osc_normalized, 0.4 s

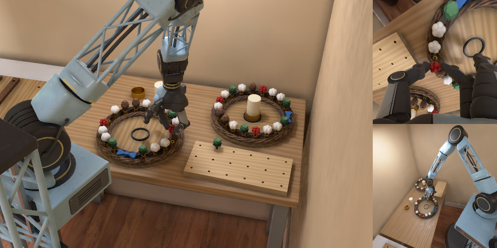R 618 12 105, -1 0 -100, 12 99 0, 23, tips 0 -23 175, 30 98 175, 0 23 178, -30 99 175. Base. Camera -499 -821 1271, 63 44 -64, 57 -82 1

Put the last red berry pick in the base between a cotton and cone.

[-0.002, -0.001, -0.028, 0.000, 0.000, 0.000, 0.89, 0.000, 0.000, 0.000, 0.000, 0.000, 0.000, 0.000, 0.000, 0.000, 0.000, 0.000, 0.000, 0.000, 0.000, 0.000]
